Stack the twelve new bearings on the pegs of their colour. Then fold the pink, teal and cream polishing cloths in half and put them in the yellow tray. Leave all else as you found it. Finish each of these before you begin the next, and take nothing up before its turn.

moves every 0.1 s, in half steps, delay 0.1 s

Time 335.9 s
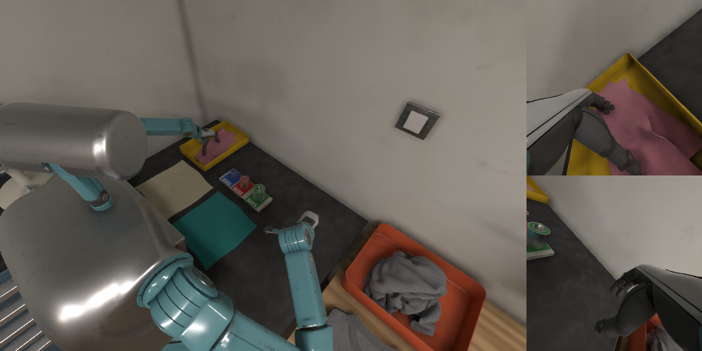C550 R534688347508599511556486581058t515510625i521583626m504583625e524660250 L431722485500600500448500415096t515510624i521396625m504395625e360648428

L487504512500510500500
L484502515499512502500m500500501
L484504515499514502500
L484504515500514500500
L483504514498512499500
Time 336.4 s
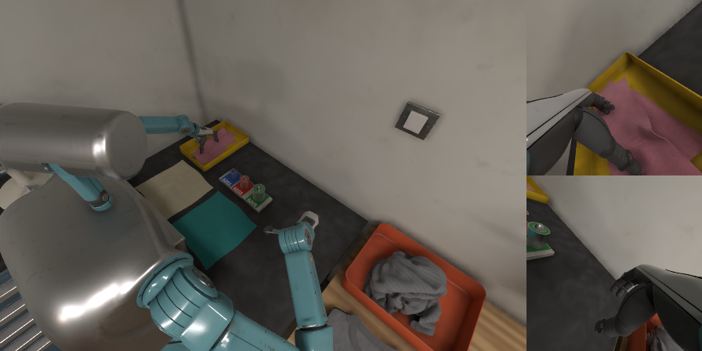C550 R534688347508599511556486581058t515510625i521583626m504583625e524660250 L428722489500600501438501421096t515510624i521396625m505396625e359647428

L484504513497510500500
L488504511499510502500m499501500
L493504508
L493504505499504502500
L496504502
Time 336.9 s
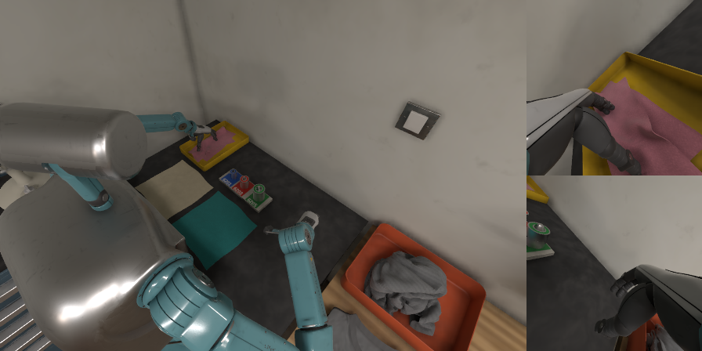C550 R534688347508599511556486581058t515510625i521583626m504583625e524660250 L425722491501600501432501426096t515510624i521396625m504396625e359647428

hold
hold
L500492500
L501484498
L515472497
